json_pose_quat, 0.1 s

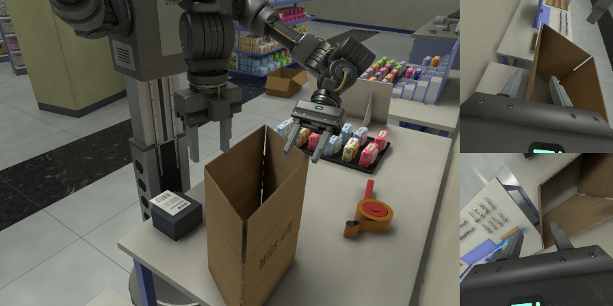R 524 -271 1198, 0 0 -100, 20 98 0, 55. L 601 -71 1143, 15 -79 -60, -98 -18 -1, 55. Base. Camera 931 -617 1494, -62 61 -49, 70 72 0
{"right": {"position": [0.524, -0.271, 1.198], "rotation": [0.001, 0.098, 0.995, -0.002], "gripper": 0.055}, "left": {"position": [0.601, -0.071, 1.143], "rotation": [0.284, 0.686, -0.574, 0.344], "gripper": 0.055}, "base": [0.000, 0.000, 0.000]}

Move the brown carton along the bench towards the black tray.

{"right": {"position": [0.524, -0.272, 1.173], "rotation": [0.000, 0.099, 0.995, -0.001]}, "left": {"position": [0.595, -0.066, 1.168], "rotation": [0.263, 0.615, -0.673, 0.316], "gripper": 0.056}}
